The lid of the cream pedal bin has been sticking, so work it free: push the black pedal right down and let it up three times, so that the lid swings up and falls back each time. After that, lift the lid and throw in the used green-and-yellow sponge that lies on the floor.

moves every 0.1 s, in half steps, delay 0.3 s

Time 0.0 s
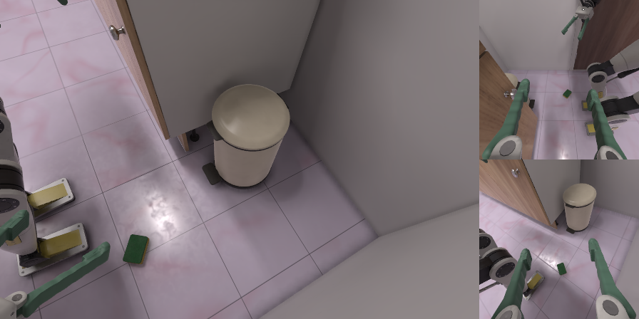C564 R440610273521567571594505468124e380513174 L400593378543550425410514458124e331496472

hold
E504490
E515465
E529433
E540408
E543400
E537414
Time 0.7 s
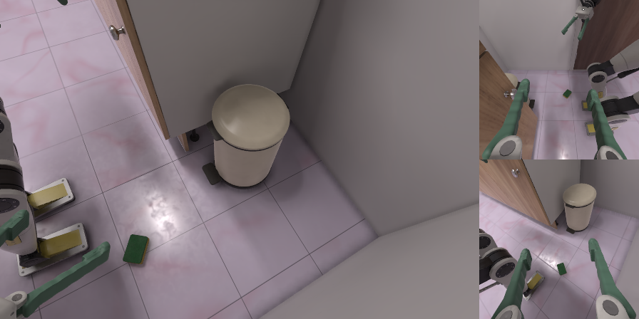C564 R440610273521567571594505468124e380513174 L400593378543550425410514458124e331496472

E524445
hold
hold
hold
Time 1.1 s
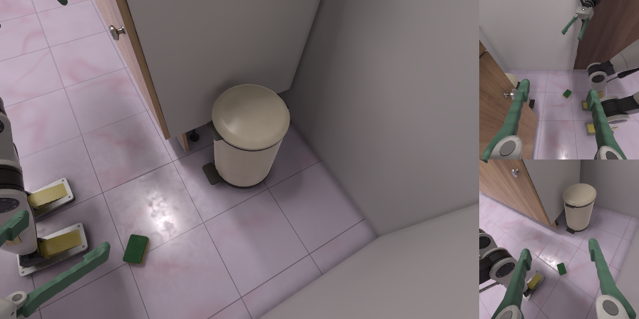C564 R440610273521567571594505468124e380513174 L400593378543550425410514458124e331496472

hold
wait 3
R500504500 L500504500
R500510500e510504495 L500512500e488518499
R498518500e517508491 L498518500e480530498
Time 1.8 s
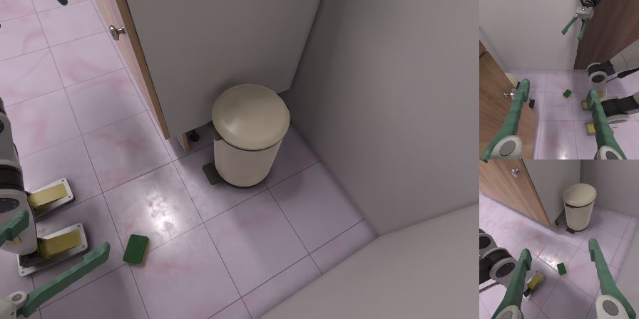C564 R440610273521567571594505468124e380513174 L400593378543550425410514458124e331496472

R498526500e515514493 L498524500e482536500
R498532500e512522497 L500532500e486542499
R500538498e514528497 L500540500e488548499
R500544500e514532499 L500544500e488552499
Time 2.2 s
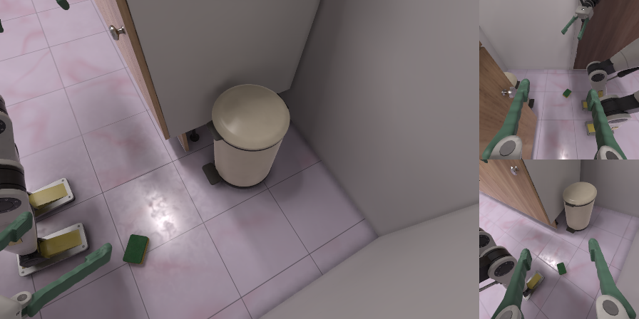C564 R440613273520567571594505468124e382514173 L400596378543550425410514458124e328500472

R500550500e514538501 L500550500e490556497
R500550500e514538503 L500552500e492556497
R500544500e512536501 L500544500e494550499
R500542500e510534501 L500542500500500502500e494548501
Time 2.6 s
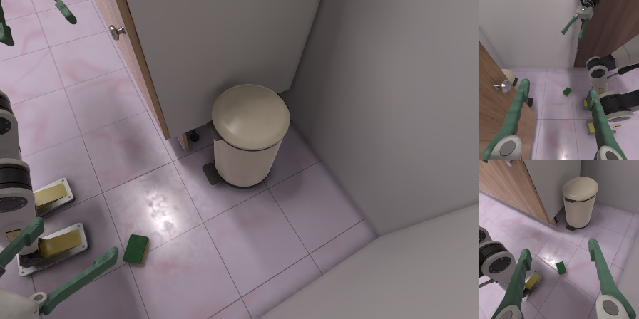C564 R440624273520567571594505468124e386522173 L400607378543550425410513458124e325513471

R500542500e510534501 L500542500e494548501
R500540500500500502500e510532501 L500540500e494546501
R500540500e508532501 L500540500e496546502
R500538500e508532501 L500540500e496546504
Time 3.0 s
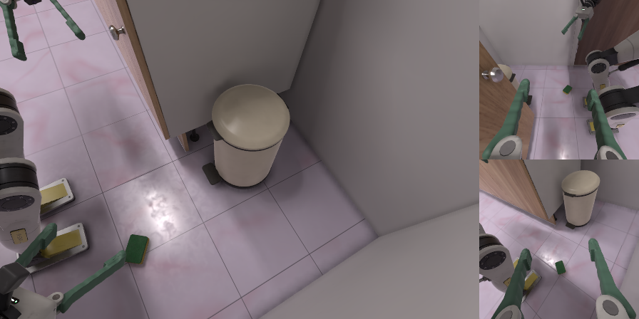C564 R440632273521567571594505468124e388528173 L399616378542550424410513458124e324521471

R500542500e508534501 L500542500e496548504
R500540500e508534501 L500540500e496546504
R500542500e510534501 L500540500e496548504
R500542500e510534501 L500540500e496548504
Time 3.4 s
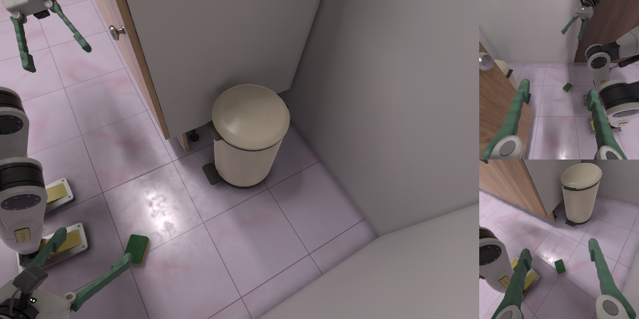C564 R440641273520568571594506468124e390536173 L399625378542550424410513458124e323532472

R500544500e510536501 L500544500e496550502
R500542500e510534501 L500542500e496548502
R502540500e508532501 L502540500e498546504
R500538500e508532501 L502538500e498546504
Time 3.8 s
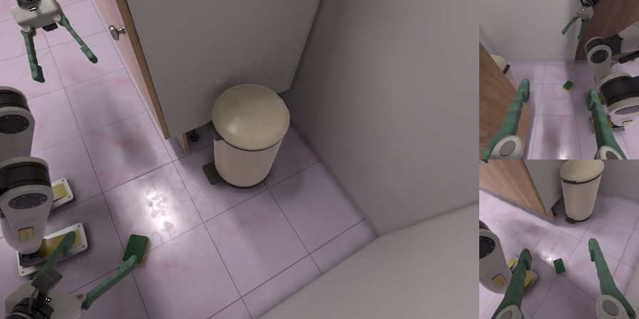C564 R439652273520568571594506468124e392545173 L399636378542550424410513458124e322545473

R500538500e508532501 L500538500e496546504
R500536500e508532501 L498538500e496544504
R502536500e508530501 L500536500e498544504
R500540500e510532501 L500538500e498546504
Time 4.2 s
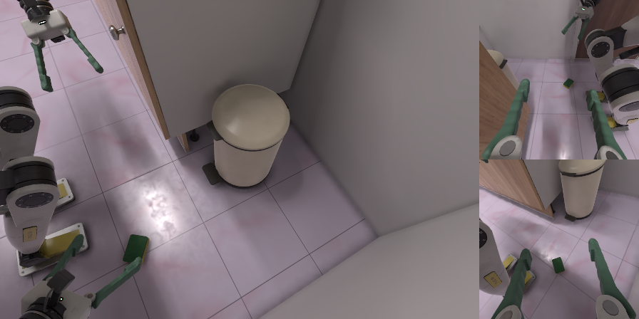C564 R440661273520568571594506468124e394553174 L400644378542550425410513458124e321555473

R500542500e510534503 L502542502e496548504
R500542500e510534503 L502542502e496548502
R502536500e510532503 L500538500e498544504
R502538500e508532503 L500538498e498544504
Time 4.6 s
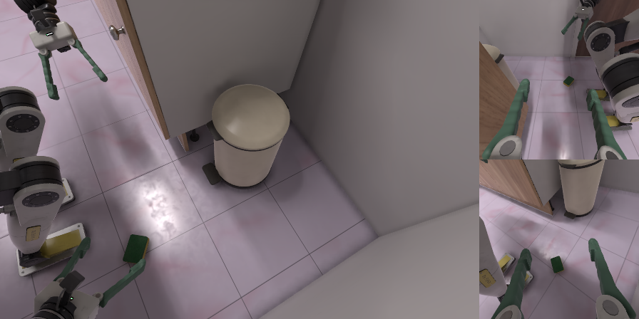C564 R440668273520568571594506468124e396558174 L400652378542550424410513458124e321562474

R500540500e510534503 L502538500e496544502
R500538502e510532503 L500536500e496542502
R502536500500500498500e508530503 L500536500e496542502
R500538500e508532503 L500540500500500498500e496542500
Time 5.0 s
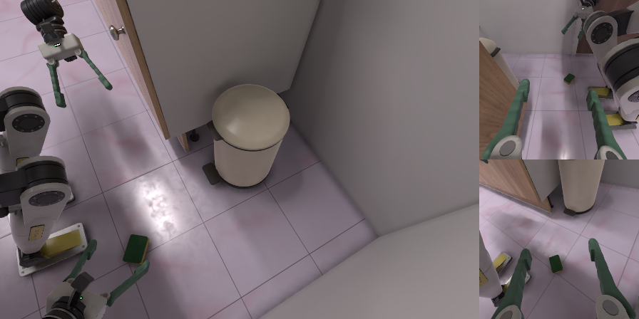C564 R440677273520568571594506468124e398565174 L400660378542550424410513458124e320573475

R500538500e508532503 L500538500e496540500
R502538502e510534505 L502538502e496540498
R500538500e510532503 L500538502e494538495
R500534500e508528503 L500532500e494536495
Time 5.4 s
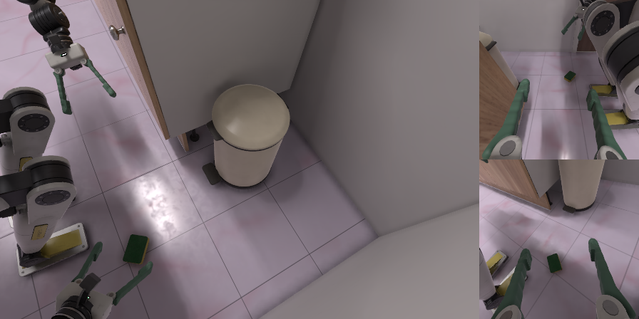C564 R440685273520567571595505468124e400572175 L400669378543550424410514458124e319582475

R500526500e508522501 L500526500e494530497
R500518500e510514501 L500520500e492524495
R498512500e508508501 L498512500e493516493
Re506504501 L500506500e494506495
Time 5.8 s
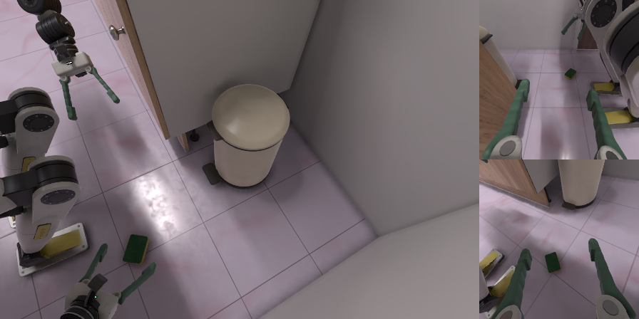C564 R440693273520567571595505468124e402580176 L400677378543550424410514458124e318592474

hold
hold
hold
R511510515500504502493
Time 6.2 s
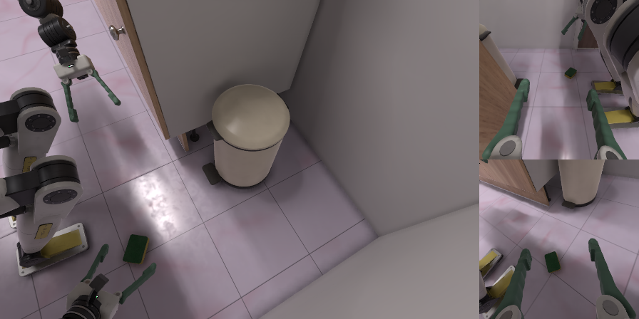C564 R440695273521567571594505468124e404581176 L400678378543549424410514458124e317594473

R519518536500508504480
R527526559497514508500
R535532575497518510467
R543536584497520512500
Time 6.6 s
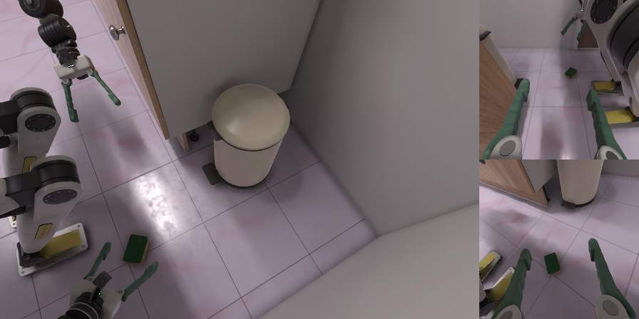C564 R441696276521568571594506466124e403583177 L400678378543550424410514458124e317594473

R542538586497522514478
R542538588499522512500
R540538588499522512479
R542538588497522512500
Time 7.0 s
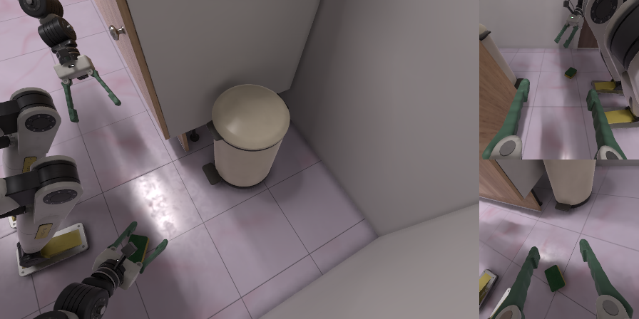C564 R450703292526570566587513453086e401600185 L400678378543550424410514458124e317594473

R542536588497520512478
R542536588497520512500e504574595
R542538586497522514478e503568603
R540538588497522514500
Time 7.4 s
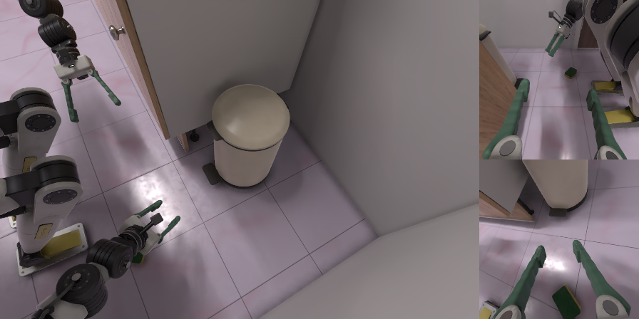C564 R459712312530573561577520439058e400619202 L400678378543550425410514458124e317594473

R542538588497522512478
R542536586497522512500
R540538586497520512484
R541540582497520512500e524530613
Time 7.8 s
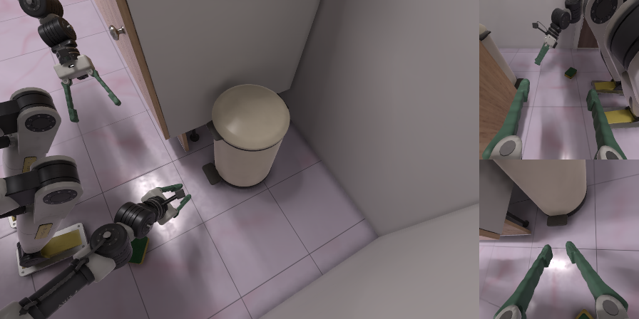C564 R470721334532578554562526426023e403637230 L400678378543550424410514458124e317594473

R543544578497520510492e526522611
R542550568497518510500e535514604
R541552558497516510500
R532542541499514506500
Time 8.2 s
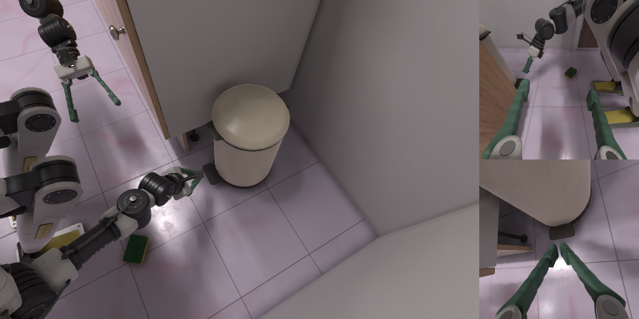C564 R479731352533582548547530417000e409644254 L400678378543550424410514458124e317594473

R524530524500510504500
R513518511
R508508505
hold
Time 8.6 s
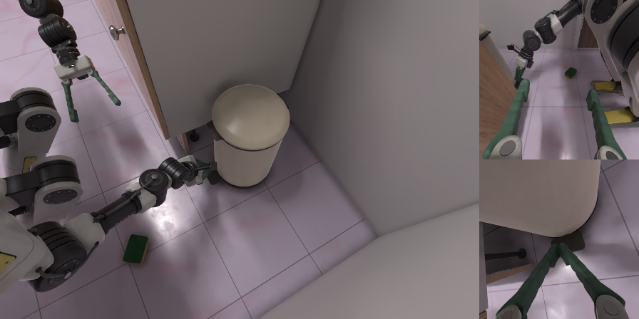C564 R486740362533584544537531412000e417644270 L400678378543550425410514458124e317594473

hold
R500500500
hold
R500502500
R504514500
R510528503500502500500
R512532503
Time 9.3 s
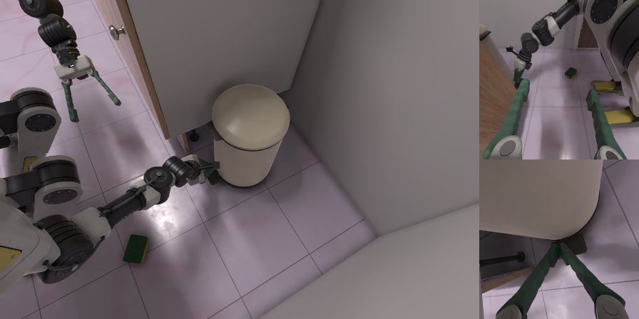C564 R487741362533584543536531412000e418644272 L400678378543550424410514458124e317594473

R510528501
R504526498
R500524498
R498528498
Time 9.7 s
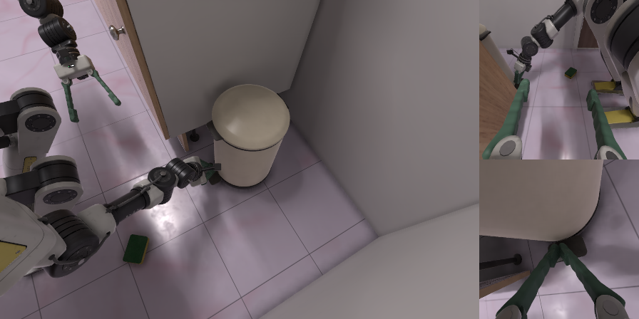C564 R489746363533584543536531412000e421644275 L400679378543550424410514458124e317594473

R498536498
R498540496
R496538496
R496534496
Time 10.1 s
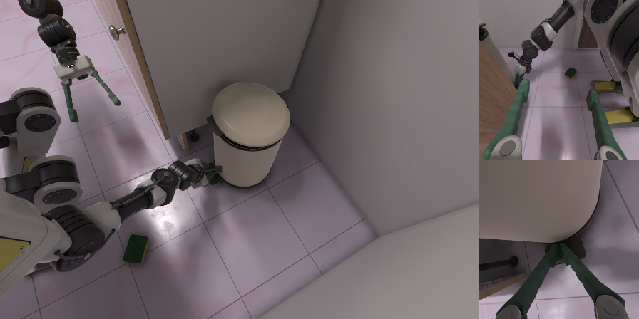C564 R489750363534584543536531412000e424643278 L400678378543550425410514458124e317594473

R496528496
hold
hold
R494514495
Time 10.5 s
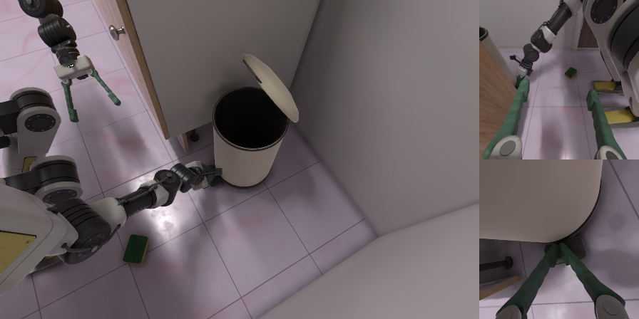C564 R490755363534583544536532412000e427642282 L400678378543550425410514458124e317594473

R494518495
hold
hold
R496510496
R496500496
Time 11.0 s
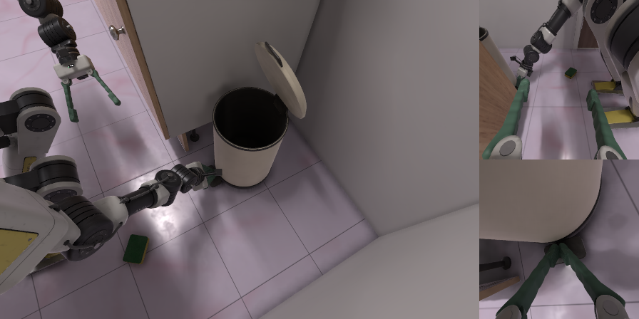C564 R490756363534583544536531412000e427642282 L400678378543550425410514458124e317594473

R496488496e483504490
R498476500
R500472502
R502476500
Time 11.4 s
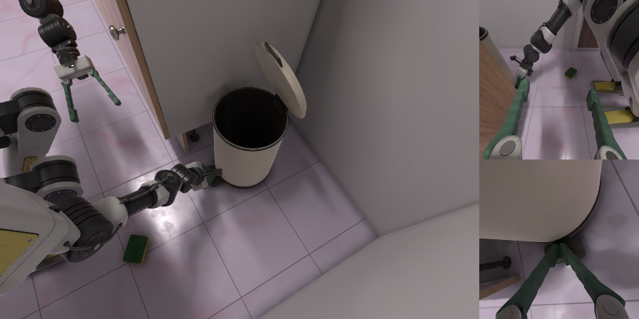C564 R489755363533584543536531412000e427642281 L400679378543550424410514458124e317594473

R502482500
R502486502
hold
hold
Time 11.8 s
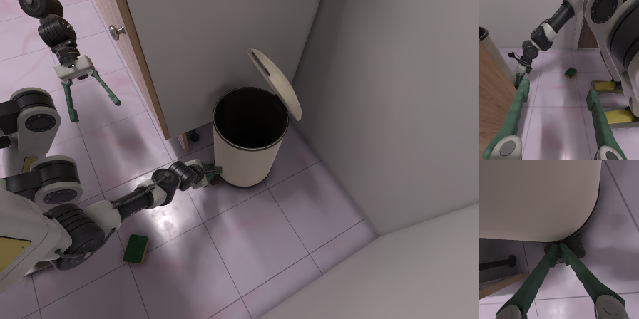C564 R489750363533584543536531412000e423643278 L400678378543550424410514458124e317594473

hold
hold
hold
hold
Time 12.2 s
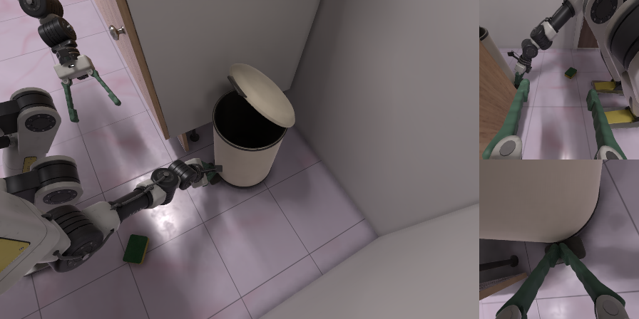C564 R489749363533584543536531412000e423643277 L400678378543550424410514458124e317594473

hold
hold
hold
R500510502
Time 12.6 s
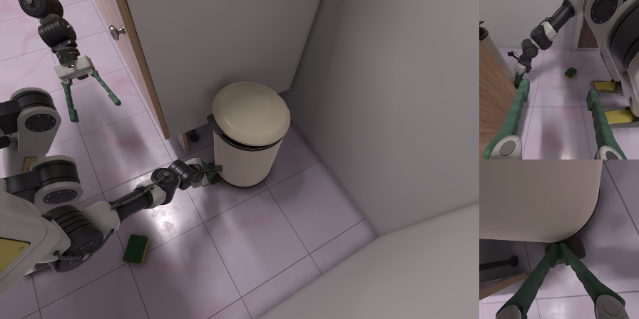C564 R489749363533584543536531412000e423643277 L400678378543550424410514458124e317594473

R500520500
R498532500
R498540498
R498540498
